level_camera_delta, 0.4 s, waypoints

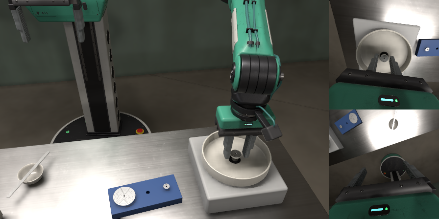R -243 275 605, 0 100 0, -100 0 -1, 110. L 163 497 468, -1 100 1, -100 -1 -8, 34. Camera 589, 0 62 78, 100 0 0

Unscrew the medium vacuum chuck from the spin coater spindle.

R500500500500500500500 L500500500500499500466
